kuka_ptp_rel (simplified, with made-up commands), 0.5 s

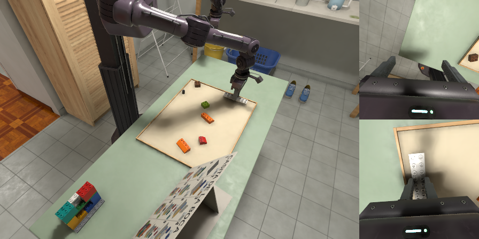R joints 78 1 -111 42 -67 7 -28, 584 -53 39, 0 0 -100, -30 -95 0, 25. L joints -47 130 27 121 -54 9 149, 403 282 177, 0 0 -100, 0 -100 0, 110. Torso joints 801. Base. Camera 478 -962 795, -14 66 -74, 97 22 1

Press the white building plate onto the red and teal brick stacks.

R: PTP_REL {A1 4.47, A2 25.64, A3 6.19, A4 35.26, A5 -4.46, A6 -9.32, A7 12.18}
R: GRIP(0.0)
L: PTP_REL {A1 0.04, A2 -0.14, A3 -0.12, A4 -0.07, A5 0.02, A6 0.01, A7 -0.20}
